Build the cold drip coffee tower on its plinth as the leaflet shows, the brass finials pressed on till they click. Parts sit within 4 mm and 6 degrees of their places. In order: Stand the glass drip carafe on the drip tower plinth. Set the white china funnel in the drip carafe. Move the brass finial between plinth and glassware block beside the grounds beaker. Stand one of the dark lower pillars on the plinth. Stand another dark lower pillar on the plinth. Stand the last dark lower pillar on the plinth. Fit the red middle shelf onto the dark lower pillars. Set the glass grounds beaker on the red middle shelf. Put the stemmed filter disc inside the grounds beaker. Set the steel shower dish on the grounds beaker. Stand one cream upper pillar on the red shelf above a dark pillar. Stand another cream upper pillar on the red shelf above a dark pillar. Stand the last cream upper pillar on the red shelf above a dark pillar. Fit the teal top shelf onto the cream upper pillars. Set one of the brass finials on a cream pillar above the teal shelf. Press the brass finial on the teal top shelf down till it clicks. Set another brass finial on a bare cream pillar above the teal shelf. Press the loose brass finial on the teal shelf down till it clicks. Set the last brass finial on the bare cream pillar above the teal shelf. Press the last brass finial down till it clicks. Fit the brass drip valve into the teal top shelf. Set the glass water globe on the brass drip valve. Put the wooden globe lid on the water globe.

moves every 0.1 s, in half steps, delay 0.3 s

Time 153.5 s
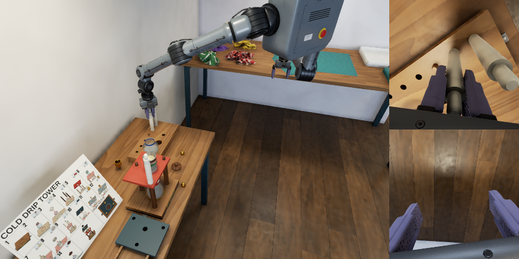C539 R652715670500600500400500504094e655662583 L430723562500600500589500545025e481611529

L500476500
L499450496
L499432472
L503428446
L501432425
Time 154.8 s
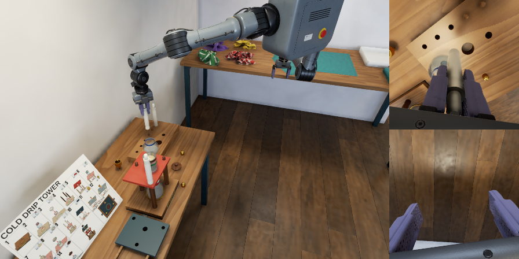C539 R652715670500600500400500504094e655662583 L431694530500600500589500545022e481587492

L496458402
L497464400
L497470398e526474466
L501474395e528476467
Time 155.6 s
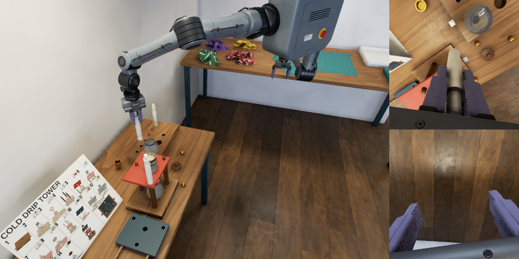C539 R652715670500600500400500504094e655662583 L430676483500600500589500545022e493570471

L504502398
L502514423
L500522454
L500516481
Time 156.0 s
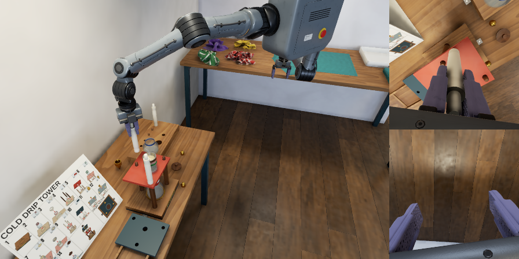C539 R652715670500600500400500504094e655662583 L431674459500600500589500545022e497567468

L500504494
hold
hold
hold
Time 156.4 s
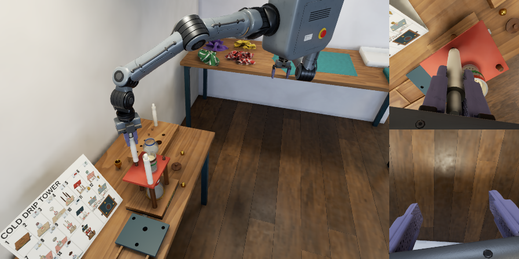C539 R652715670500600500400500504094e655662583 L431677450500600500589500545022e496569469

L500504500
L499508497
L499512497
L498512499
L500510500
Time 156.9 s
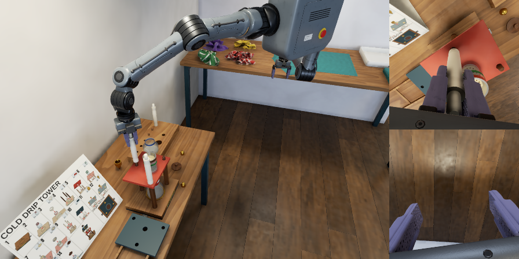C539 R652715670500600500400500504094e655662583 L431677449500600500589500545022e496569469

L500510500
L500512500
L500512500
L500510500
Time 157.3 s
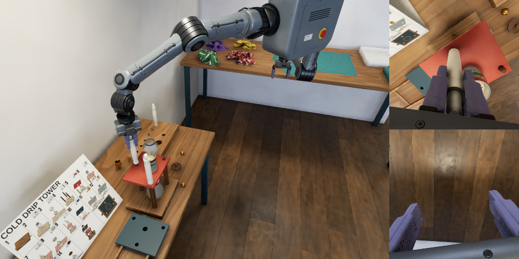C539 R652715670500600500400500504094e655662583 L431680449500600500589500545022e495571470

L500510500
L500510500
L500510500
hold
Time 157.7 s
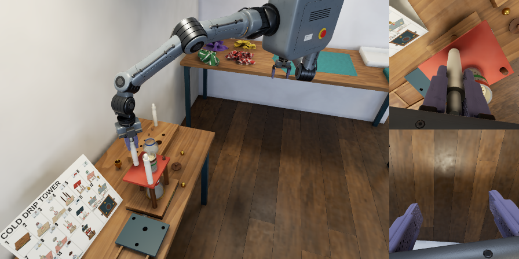C539 R652715670500600500400500504094e655662583 L431682449500600500589500545022e494572470

L500502500
hold
L500502500
L500502500500500500516
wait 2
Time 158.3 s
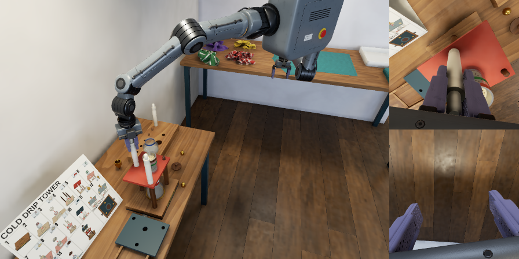C539 R652715670500600500400500504094e655662583 L431684449500600500589500545022e493573471

hold
hold
L500484500
L500462500500500500508
L501442498
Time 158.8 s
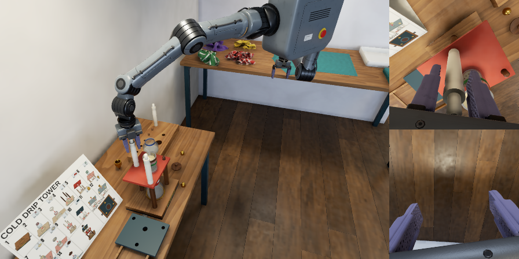C539 R652715670500600500400500504094e655662583 L431684449500600500589500545038e493573471

L500430500e518468485
L500434500e518476485
L499448502e511478493
L500470500
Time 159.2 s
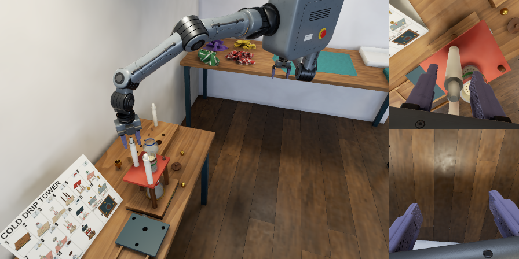C539 R652715670500600500400500504094e655662583 L431677449500600500589500545046e495569469

hold
hold
hold
hold
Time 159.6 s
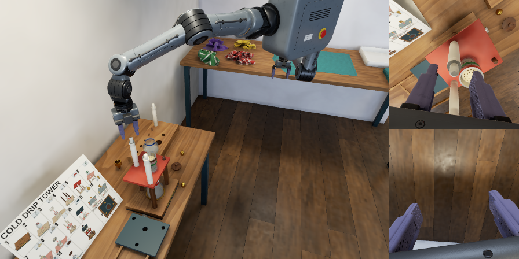C539 R652715670500600500400500504094e655662583 L431665449500600500589500545046e498564467

hold
hold
L493498521
L487496546
L485500573502502501500
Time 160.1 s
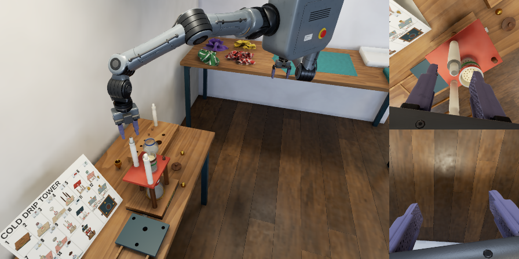C539 R652715670500600500400500504094e655662583 L431665449500600500589500545046e498564467

L485508592504506501500
L488516601504508501500
L493520605506508502500
L498524602506508502500e492518506
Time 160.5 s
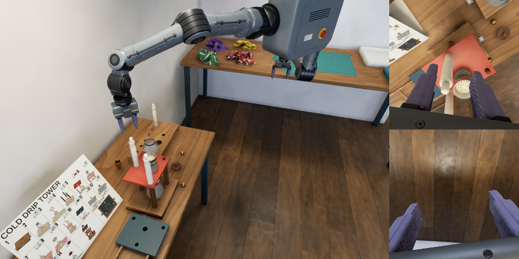C539 R652715670500600500400500504094e655662583 L428665461500600501590500544046e497564468

L503528602506510502500e489524509
L506530603506510502500
L507530601506508502500
L509530600506508502500
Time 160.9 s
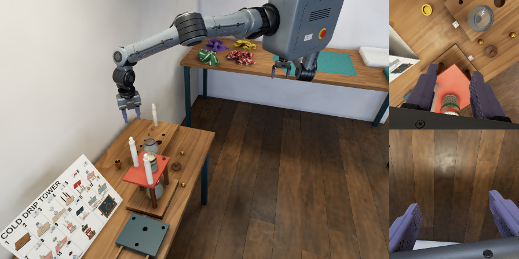C539 R652715670500600500400500504094e655662583 L427670484498600504593500538046e495567471

L511532600506508500500
L512534599506508500500
L512536599506510502500
L511538596506510502500
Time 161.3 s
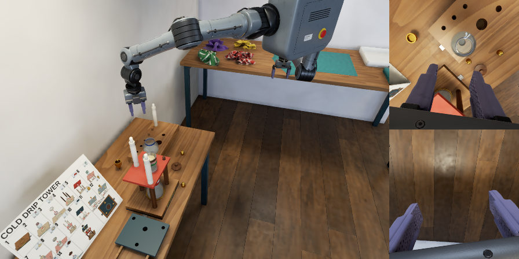C539 R652715670500600500400500504094e655662583 L428676504498600508595500532046e491571474

L509538595506508502500
L508538597506508502500
L508540597506508502500
L506540597506508502500
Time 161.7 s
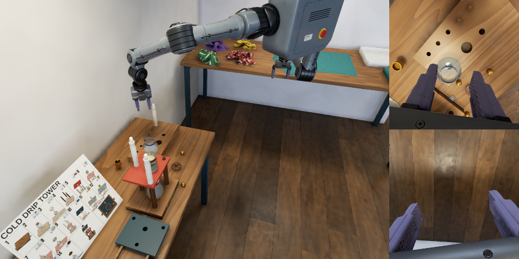C539 R652715670500600500400500504094e655662583 L431685529498599513597499525046e486578481

L506538597506510502500
L506536597503510503500
L508534593504508501500
L509526576504506501500e491524552
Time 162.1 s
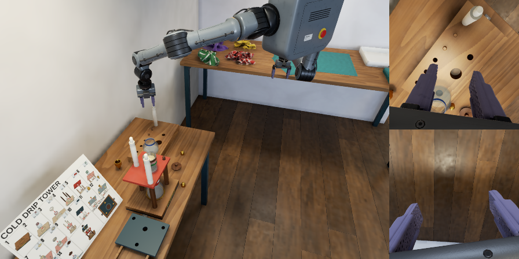C539 R652715670500600500400500504094e655662583 L432694551497598517598499518046e481588492

L505518554504504501500
L501508528
hold
hold
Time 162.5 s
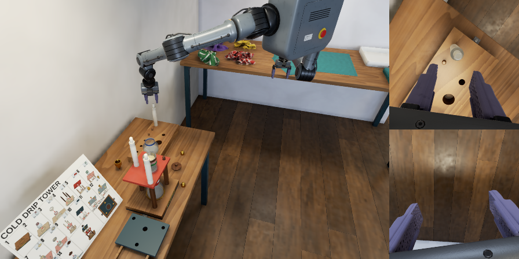C539 R652715670500600500400500504094e655662583 L434700568498598520599500513046e479596505

hold
L499520502
L499540504499502502500
L499554508
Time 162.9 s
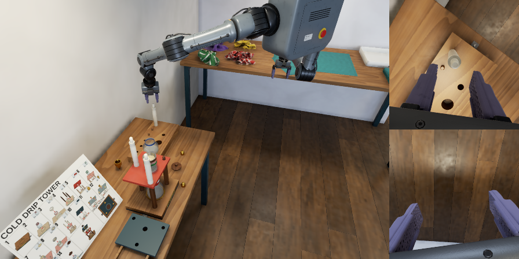C539 R652715670500600500400500504094e655662583 L434701571498598521599500512046e478597508

L498560512
L500560513
L498556512
L497544510
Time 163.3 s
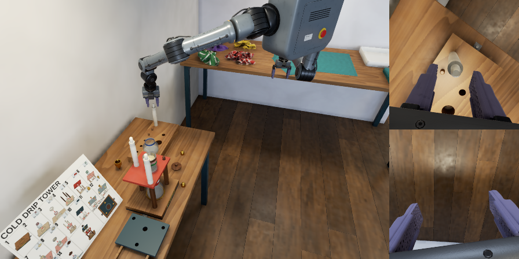C539 R652715670500600500400500504094e655662583 L434710573497598520599501511046e479601512

L500530506
L499514504
hold
L500500500
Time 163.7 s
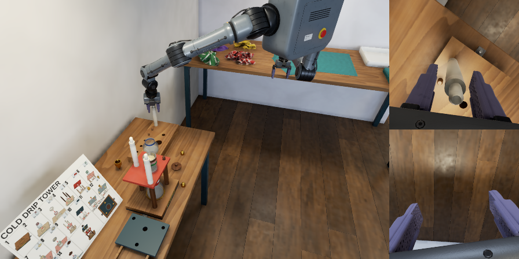C539 R652715670500600500400500504094e655662583 L434721575497598520599500511046e480609520

L500500500500500500465
hold
hold
hold
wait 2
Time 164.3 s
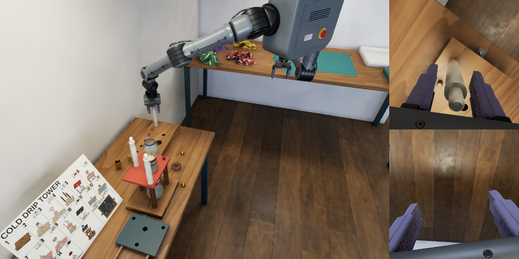C539 R652715670500600500400500504094e655662583 L434723575497598521599501511046e481610521

hold
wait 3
L500478500
L501454496
L504438474
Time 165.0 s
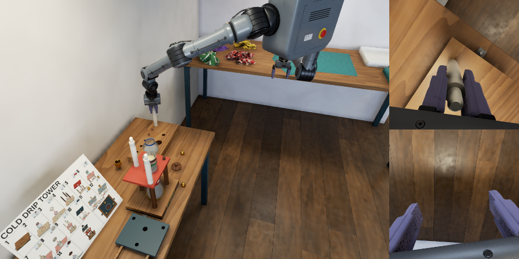C539 R652715670500600500400500504094e655662583 L434723575497598521599501511023e481610522

L512432451
L519438428
L523448417
L525454411
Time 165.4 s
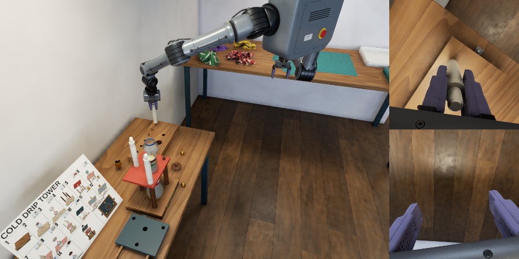C539 R652715670500600500400500504094e655662583 L434714573496598520599501511023e479604514

L525458409
L523458409
L523456409
L522454408
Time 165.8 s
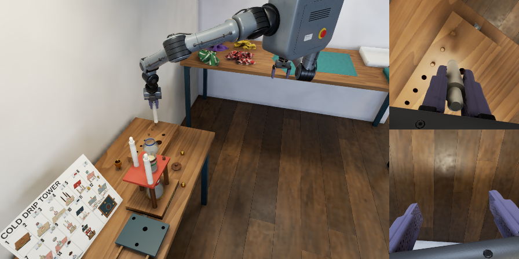C539 R652715670500600500400500504094e655662583 L439702556496598520599501511023e481591495

L519454409
L517454411
L517454411e543444453
L518458407e546448456
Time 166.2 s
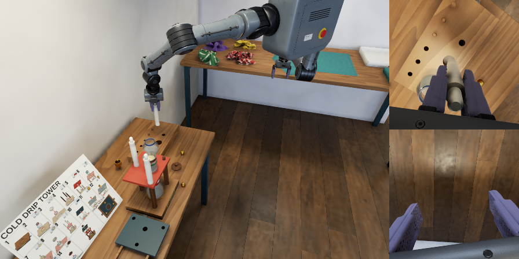C539 R652715670500600500400500504094e655662583 L444692535497598520599501511023e487576479

L518462405e546450462
L517468402e544452468
L519474403e542458474
L522480402e538464479
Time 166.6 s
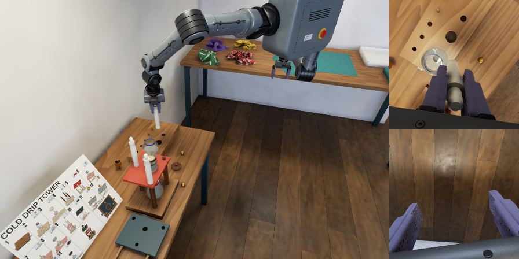C539 R652715670500600500400500504094e655662583 L448682515497598521599501511023e497563469

L522484400e535468482
L521488397e533474483
L522492400e530482485
L524498401
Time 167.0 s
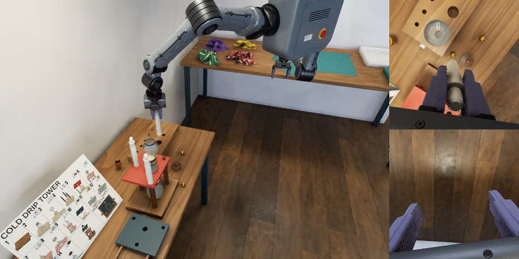C539 R652715670500600500400500504094e655662583 L453676493497598521599501511023e507553463

L522504406
L517514430
L510522457
L506516481
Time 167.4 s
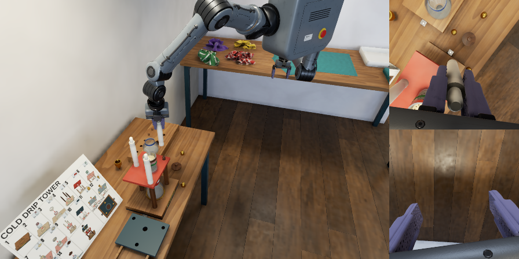C539 R652715670500600500400500504094e655662583 L458674471497598521599501511023e513549459

hold
L498500499
hold
hold
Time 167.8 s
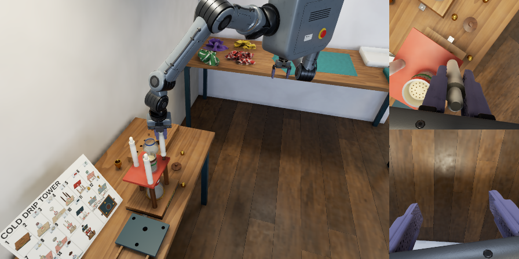C539 R652715670500600500400500504094e655662583 L461677460497598521599501511023e514550458

L501504498
L499508497
L499510497
L501510498
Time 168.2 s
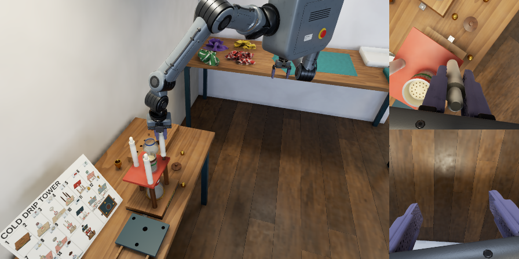C539 R652715670500600500400500504094e655662583 L461677460497598521599501511023e513550458

L500510500
L500510500
L500510500
L500510500
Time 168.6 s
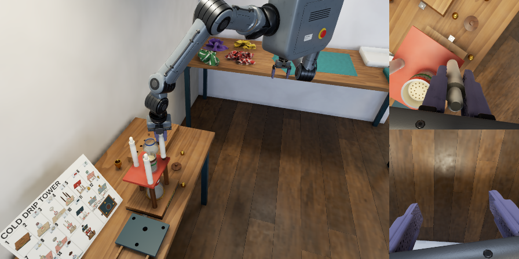C539 R652715670500600500400500504094e655662583 L461679459497598521599501511023e513552458

L500510500
L500508500
L500508500
L500510500
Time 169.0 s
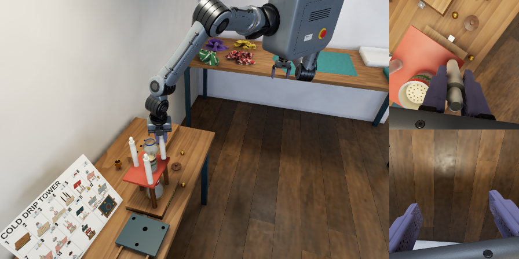C539 R652715670500600500400500504094e655662583 L461682459497598520599501511023e512553458

hold
L500500500
hold
hold
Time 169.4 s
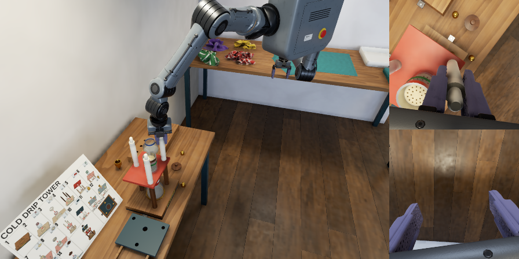C539 R652715670500600500400500504094e655662583 L461684459497598521599501511023e511555459

hold
hold
hold
L500500500500500500515
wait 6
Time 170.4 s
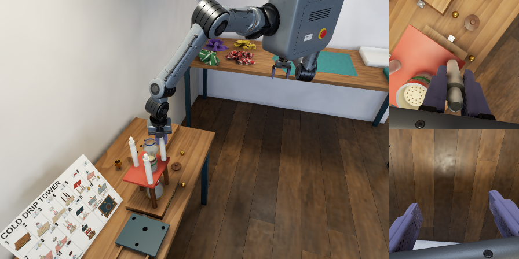C539 R652715670500600500400500504094e655662583 L461684459497598521599501511025e511555459

L501488498
L500470494500500500534
L500448487
L501432485
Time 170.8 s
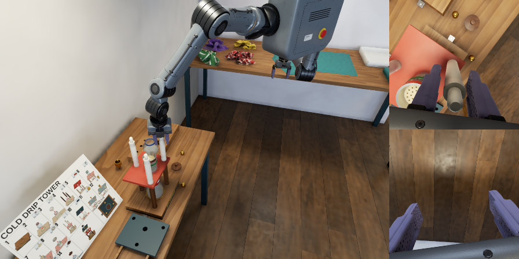C539 R652715670500600500400500504094e655662583 L461684459497598521599501511038e511555459

L502434486
L502446488
L500466494
L501488498
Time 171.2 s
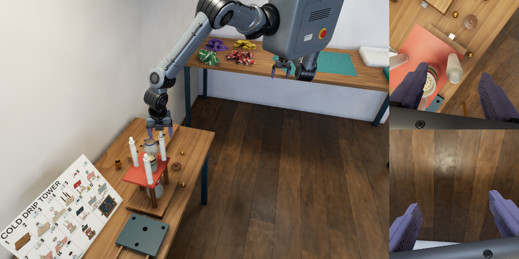C539 R652715670500600500400500504094e655662583 L461671457497598520599501511072e515547459

hold
L500500500
hold
B500501504
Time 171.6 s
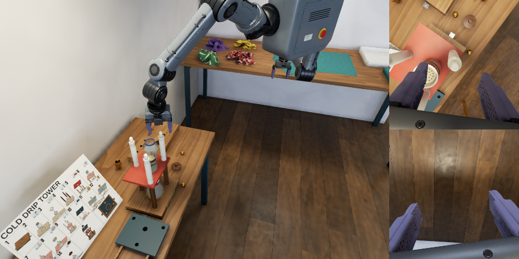C539 R652715670500600500400500504094e655662583 L461665455497598520599501511072e518542460

B499503514
B497506527
B496509539
B495512550
B493514560
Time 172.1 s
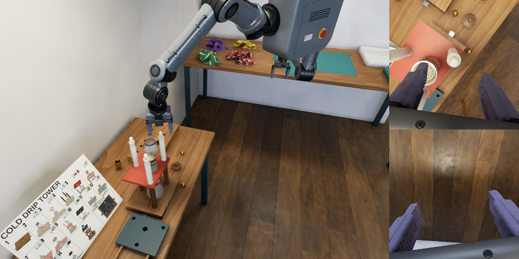C539 R650715670500600500400500503094e654662583 L463665453497598521599501513072e519542457

B491515567
B490515571
B491516572
B492516572
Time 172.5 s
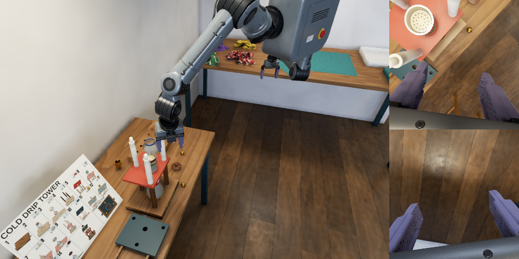C539 R632715670500600500400500490094e646662584 L473665430494598520597501525072e531542439

B493516569
B494515563
B495513554
B495510544
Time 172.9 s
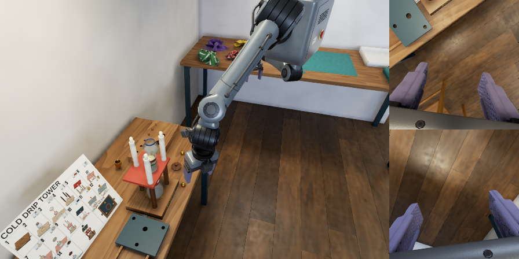C539 R602715663500600500405500469094e634662582 L500665394490598518589501546072e554542416

B496507533
B498504520
hold
hold
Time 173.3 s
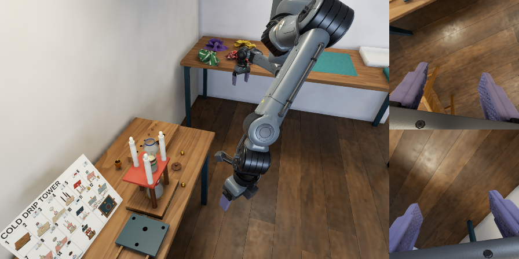C539 R577715652500600500413500452094e625662579 L526665369487598516579501561072e575542401

hold
hold
hold
hold
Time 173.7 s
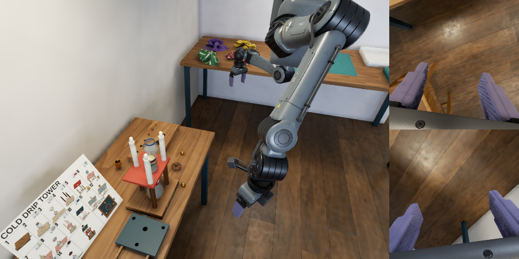C539 R571715649500600500415500447094e623662578 L535665364486598515576501565072e579542399

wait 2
L493498498500498500500
L482494496500496500500
L471492495500494500500e477498500
L460490493502492499500e466498501
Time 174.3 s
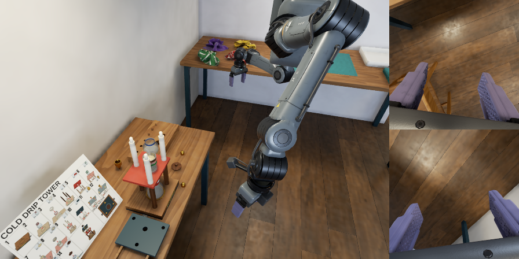C539 R572715649500600500415500447094e623662578 L535665364486598515576501566072e579542399

L451490495503490500500e461500502
L440490501504488499500e457502503
L431492502506486498500e450504503
L423496509507484500500e444510503
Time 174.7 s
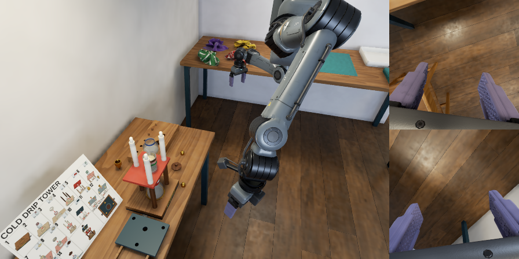C539 R572715648500600500415500447094e623662578 L527663363486598515572500569072e575542399

L421500515509482498500e445514504
L420506524512480496500e442520504
L419512529514478495500e441526505
L421518535517476492500e439532506
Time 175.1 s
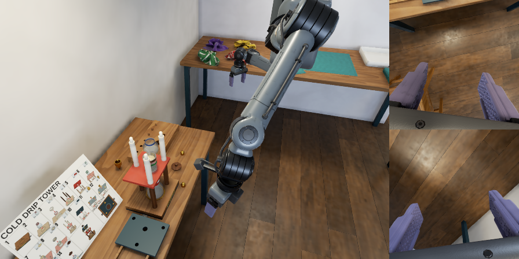C539 R571715648500600500415500447094e623662578 L511662364485597518563495577072e564543400

L431526541520474490500e445540504
L439532545521472489500e452546504
L447538546522470486500e458550505
L459542545523466484500e464554502
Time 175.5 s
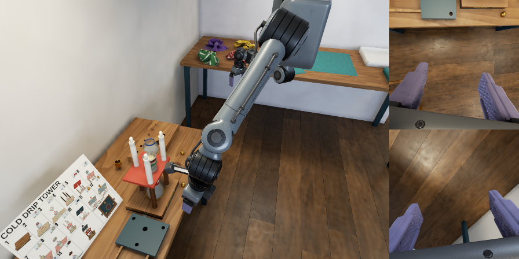C539 R572715649500600500415500447094e623662578 L494665371486595528548482586072e550549401

L468542540522464483500e474556500
L481544535523464480500e480558500
L491542527523464480500e489558499
L503540518521462479500e498556497
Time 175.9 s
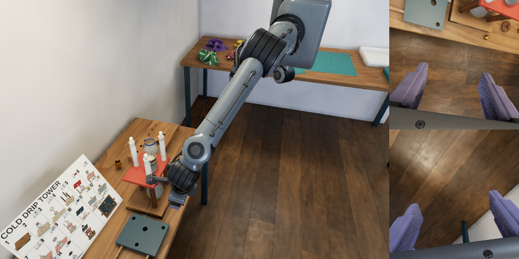C539 R571715649500600500415500447094e623662578 L483674381488591541523463590072e540560401

L509536508520462477500e505556494
L517532499517464477500e514550492
L524526492516464478500e517544492
L527522486514466479500
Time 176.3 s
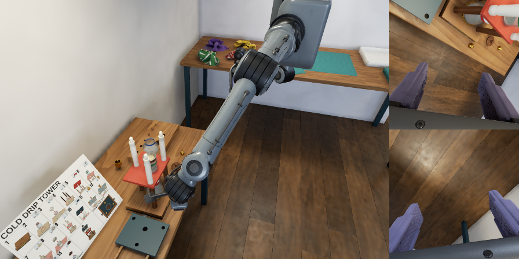C539 R572715649500600500415500447094e623662578 L482683386490584553491447584072e537573401

L534518482513468480500
L533514480509472483500
L533510477508474484500e521524491
L527506476507476487500e521518491
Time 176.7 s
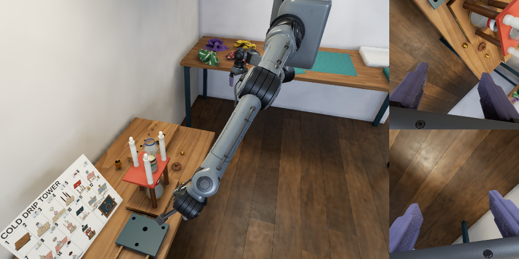C539 R572715649500600500415500447094e623662578 L487688384488579560460441570072e541584399

L529504475506480488500
L524502482504486489500
L514500489502490493500
L506500495502494496500
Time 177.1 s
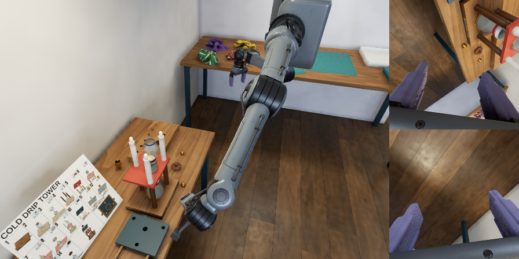C539 R571715649500600500415500447094e623662578 L493690380486577562443443559072e545589398

L503502498
L499500498
hold
hold
